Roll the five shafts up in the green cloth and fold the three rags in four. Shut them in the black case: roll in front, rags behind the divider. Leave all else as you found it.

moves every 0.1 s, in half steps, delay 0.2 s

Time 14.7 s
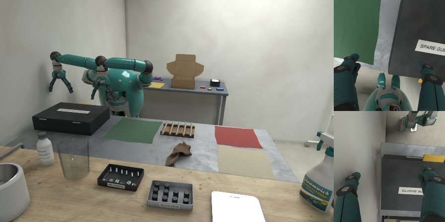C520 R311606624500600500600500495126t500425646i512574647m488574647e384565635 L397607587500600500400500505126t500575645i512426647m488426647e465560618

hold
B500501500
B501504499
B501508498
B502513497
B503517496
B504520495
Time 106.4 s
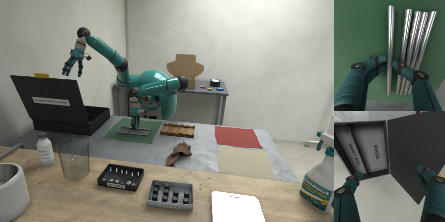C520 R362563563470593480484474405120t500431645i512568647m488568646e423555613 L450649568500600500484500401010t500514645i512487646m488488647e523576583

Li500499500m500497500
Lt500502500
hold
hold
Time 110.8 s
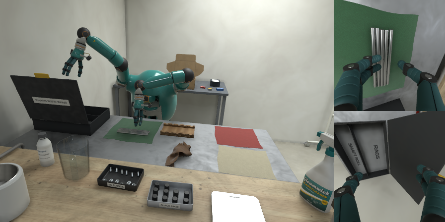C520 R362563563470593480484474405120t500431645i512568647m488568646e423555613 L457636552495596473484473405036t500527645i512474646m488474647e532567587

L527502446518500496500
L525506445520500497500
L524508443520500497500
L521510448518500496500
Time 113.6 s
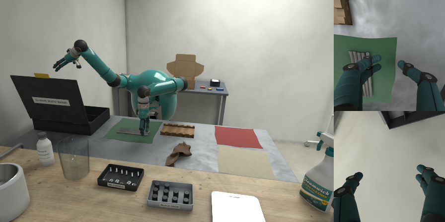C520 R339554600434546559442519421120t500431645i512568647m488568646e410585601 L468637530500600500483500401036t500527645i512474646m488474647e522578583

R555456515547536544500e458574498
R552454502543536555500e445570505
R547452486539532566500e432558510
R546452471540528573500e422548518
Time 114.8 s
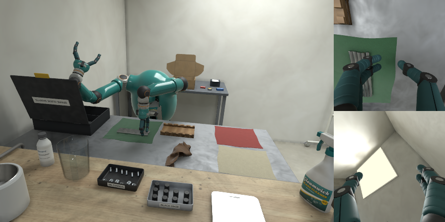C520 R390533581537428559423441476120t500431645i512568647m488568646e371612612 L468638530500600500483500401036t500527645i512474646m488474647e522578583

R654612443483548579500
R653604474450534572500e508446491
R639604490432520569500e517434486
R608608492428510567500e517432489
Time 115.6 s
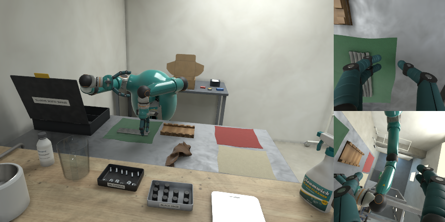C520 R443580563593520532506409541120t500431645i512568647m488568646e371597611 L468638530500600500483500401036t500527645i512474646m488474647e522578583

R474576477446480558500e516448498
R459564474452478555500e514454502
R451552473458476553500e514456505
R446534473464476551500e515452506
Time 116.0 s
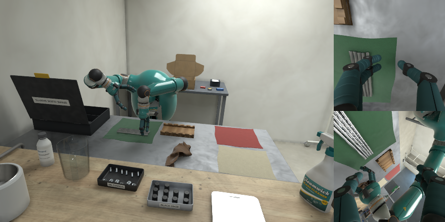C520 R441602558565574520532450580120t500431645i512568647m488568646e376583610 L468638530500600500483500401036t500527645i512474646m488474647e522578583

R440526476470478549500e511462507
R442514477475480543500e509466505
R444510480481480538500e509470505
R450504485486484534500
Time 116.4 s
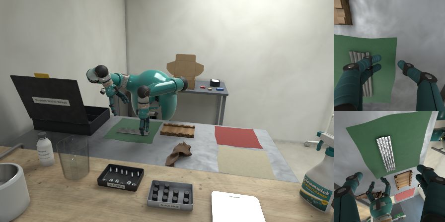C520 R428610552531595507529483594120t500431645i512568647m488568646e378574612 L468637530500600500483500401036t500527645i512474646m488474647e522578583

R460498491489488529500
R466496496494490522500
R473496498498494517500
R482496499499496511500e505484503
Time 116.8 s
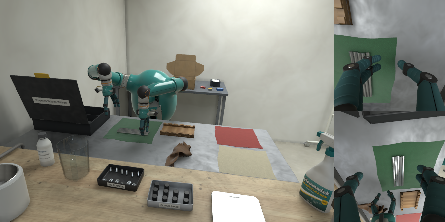C520 R417611549508600501520498598120t500431645i512568647m488568646e379570613 L468637530500600500483500401036t500527645i512474646m488474647e522578583

R490498500499498508500
R496498501500500503500
hold
hold
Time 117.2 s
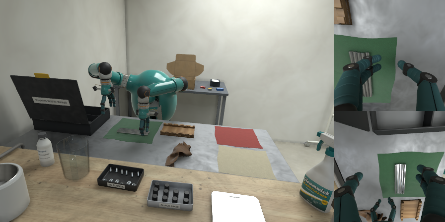C520 R413610549500600500517500599120t500431645i512568647m488568646e380568613 L468637530500600500483500401036t500527645i512474646m488474647e522578583

R503508498t500508500i500493500m500492500 Lm500501500
R505514496t500512500i500489500m500487500 L500502500t500497499i500503499m500503499
R506518495t500511500i500489500m500488500 Lt500498500i500503500m500503500
R507520492t500507500i500489500m500488500 L500504500i500501500m500501500
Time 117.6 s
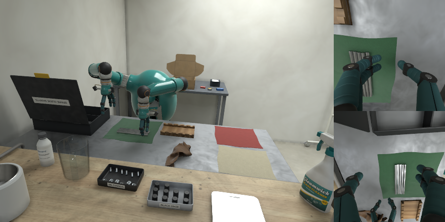C520 R414611549500600500517500599112t500435646i512564647m488564647e380569613 L468637530500600500483500401036t500527645i512475646m488475647e522578583

R507522492t500505500i500489500m500487500 Lt500496500i500503500m500503500
R507522492t500504500i500489500m500488500 L501504502t500500501i500500501m500501500
R509524493t500506500i500489500m500488500 Lt500497500i500503500m500503500
R509524493t500508500i500489500m500488500 L500502500t500501500i500499500m500499500
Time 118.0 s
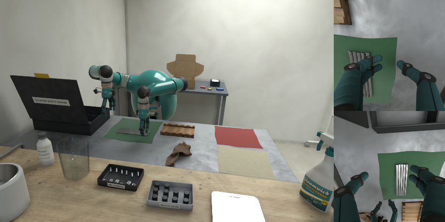C520 R415615547500600500517500599087t500445646i512550647m488548646e381571612 L468638530500600500483500401029t500524645i512477646m488478646e522578583

R507524492t500509500i500488500m500488500 L500502500
R508526491t500509500i500488500m500488500 L500504500t500501500i500499500
R508528491t500509500i500488500m500488500 L501504502
R508526491t500509500i500488500m500495500 L501504502
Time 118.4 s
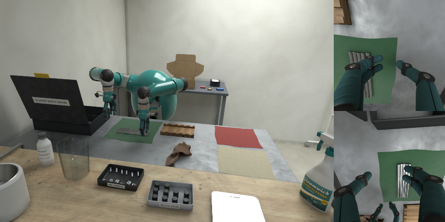C520 R417621545500600500517500599064t500454646i512537647m488534646e382574610 L468639531500600500483500401030t500524645i512477646m488477646e522578582

R507526492t500512500i500494500m500495500 L500504500
R507526492t500512500i500495500m500497500 L500504500
R505526493t500512500 L500504503
R506524495t500506498i500493498m500494499 L501504502
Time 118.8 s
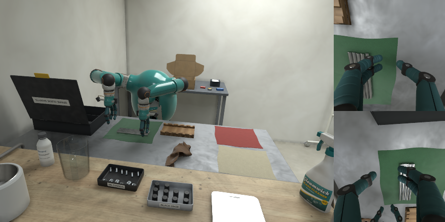C520 R418626544500600500517500599042t500466646i512525647m488525646e384577609 L468639531500600500483500401030t500524645i512477646m488477646e523579582

R506522495t500503500i500499500m500499500 L500504500
R506522495t500502500 L500504500
R505522496t500501501 L501504502
R503522498i500501500 L501506502
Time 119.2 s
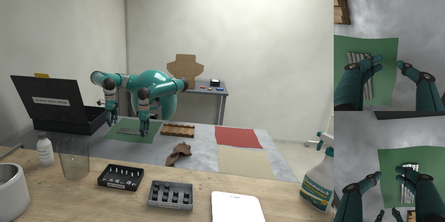C520 R420631542500600500517500599030t500475645i512521646m488522646e384579608 L468640531500600500483500401030t500524645i512477646m488477646e523579582

R503522498 L501506502
R503522498 L500508503
R503522498 L500508503
R503522498 L500508503
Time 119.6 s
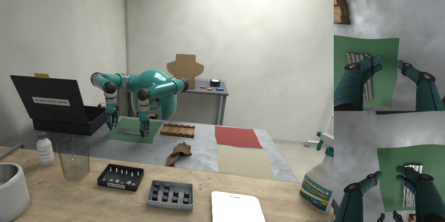C520 R420636542500600500517500599030t500476646i512523647m488522646e385582607 L468642531500600500483500401030t500524645i512477646m488477646e524579582

R503522498 L500508503
R503520498 L501508502
R503518498 L501508502
R502516499 L500506503
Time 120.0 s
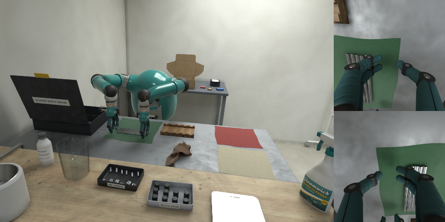C520 R421641541500600500517500599030t500476646i512523647m488522646e385584606 L468643532500600500483500401030t500524645i512477646m488477646e524580582

R502516499 L500506503
R502514499 L501506502
hold
hold
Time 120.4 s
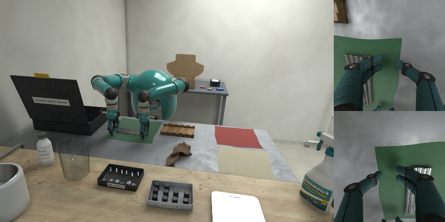C520 R422645541500600500517500599030t500476646i512523647m488522646e385586606 L468645532500600500483500401030t500524645i512477646m488477646e525581582

hold
R500502500 L498502501
R500506500 L498506501
R500510500 L500510500
R500510500 L500512500
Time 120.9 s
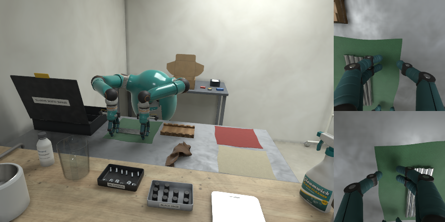C520 R422645541500600500517500599030t500476646i512523647m488522646e385586606 L468645533500600500483500401030t500524645i512477646m488477646e525581582

R499512498 L500512500
R499512498 L500510500
R500512500 L500510500
R502510499 L500510500
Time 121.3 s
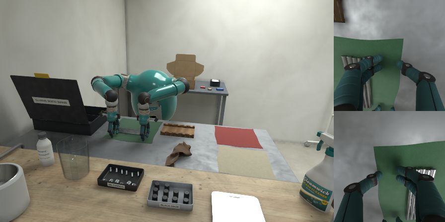C520 R421648541500600500517500599030t500476646i512523647m488522646e385587606 L468648533500600500483500401030t500524645i512477646m488477646e525582582

R502508499 L500508500
R500510500 L500506500
hold
L499504498
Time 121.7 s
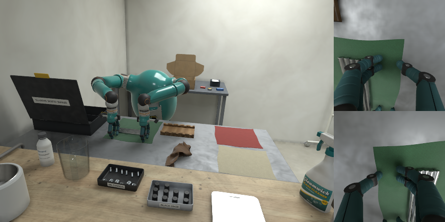C520 R422649540500600500517500599030t500476645i512523646m488523646e385588606 L468650533500600500483500401030t500524645i512477646m488477646e525583581

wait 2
R500506500t500504500i500496500m500496500 L500504500t500497501i500503501m500503501
R500504503t500505500 Lt500496500i500504500m500504500
R501504504t500505500i500495500m500495500 L501504502t500496500i500504500m500504500
R501504504t500505500i500495500m500495500 L501504504t500495500i500505500m500505500
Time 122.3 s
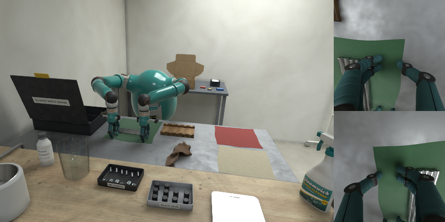C520 R422649540500600500517500599026t500478645i512521646m488521646e385588606 L468650533500600500483500401028t500523645i512479646m488478647e525583581

R499504506t500504500m500495500 L501504504
R499504506t500504500i500495500m500495500 L501504504t500496500i500504500m500504500
R499504506t500504500i500495500m500495500 L502504503t500495500i500505500m500505500
R499504506t500504500m500495500 L502504503
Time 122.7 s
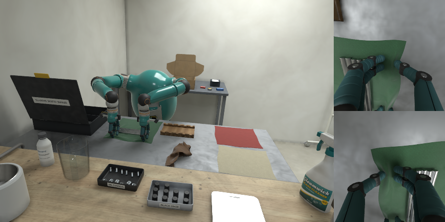C520 R422649542500600500517500599015t500484645i512517646m488516646e384587606 L468650534500600500483500401018t500518645i512483646m488483646e526582581

R499504506t500504500i500495500m500495500 L501504504t500496500i500504500m500505500
R501504504t500504500i500495500m500495500 L501504504t500496500i500504500m500505500
R501504504t500504500m500495500 L502504503t500496500i500504500m500505500
R501504504t500504500i500495500m500495500 L502504503t500496500i500504500m500505500
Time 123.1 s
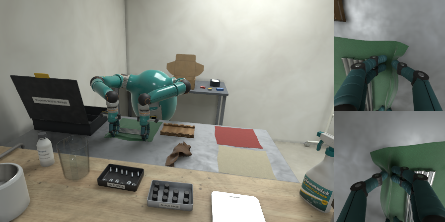C520 R422649543500600500517500599005t500489645i512511646m488510647e383587606 L469650535500600500483500401008t500512645i512488646m488487646e527582582

R500504503t500504500i500495500m500495500 L502504503t500496500i500504500m500505500
R498504501t500504500i500495500m500495500 Lt500496500i500504500m500505500
R498504501t500504500i500495500m500495500 Lt500496500i500504500m500505500
Rt500505500i500495500m500494500 Lt500496500i500505500m500505500
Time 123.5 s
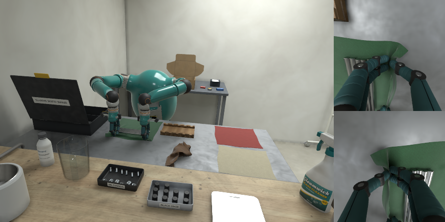C520 R422649544500600500517500599000t500493645i512506647m488506647e382587607 L469650536500600500483500401000t500508645i512492646m488492647e528582582

Rt500503499i500498499m500497499 Lt500495500i500505500m500506500
Rt500507497i500494497m500493497 Li500505500
Rt500511495i500491496m500490496 Lt500496498i500503498m500504498
Lt500492496i500506497m500508496
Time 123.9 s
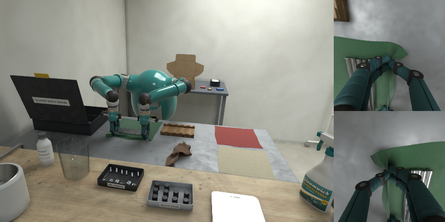C520 R422649544500600500517500599000t500493647i512505648m488505648e382587607 L469649536500600500483500401000t500505646i512496647m488495648e528582582

Lt500490495i500508496m500509496
hold
Rm500491496
Rt500512495i500491496m500490495 Lt500489495i500507497m500510496
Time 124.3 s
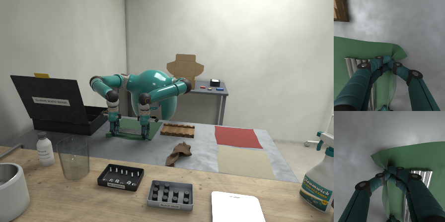C520 R422649544500600500517500599000t500493646i512505647m488505648e382587607 L469649536500600500483500401000t500504646i512497646m488495647e528582582

R497502500498500501500t500517492i500487494m500486493 L502502499499500498500t500485492i500511495m500514494
R498498501497500502500t500519490i500485493m500484492e494498502 L501496502497500500500t500483491i500512494m500516493e505486503
R500490503496500501500e491486507 L501492502493500501500i500512494
R500484503493500501500 L501486502493500501500
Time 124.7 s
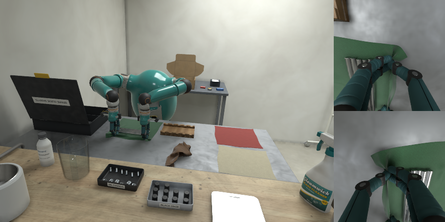C520 R422649544500600499517501599000t500494646i512505647m488505648e381587607 L469649536500600499483499402000t500500644i512499646m488497647e528580582

R501482504493500501500 L502484503493500501500
R501486504494500502500 L502484503494500502500
R500486503494500502500 L501486502494500502500m500511494
R500488503496500501500 L501488502496500501500
